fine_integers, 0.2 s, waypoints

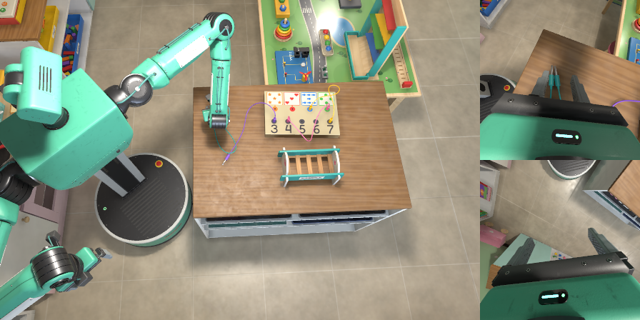R 458 -203 486, 0 0 -100, 0 100 0, 110. L 118 537 76, -62 35 -70, 50 87 -1, 44. Base. Camera 770 72 1491, -24 25 -94, 69 72 1
45781,-20301,48587,3,-31400,11,11000,11782,53713,7552,-6159,-22818,-2471,4442,0,0,0

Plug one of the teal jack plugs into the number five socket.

45796,-20286,48579,2,-31407,1,11000,12654,54265,6457,-4303,-23179,-1793,4442,4,3,-2
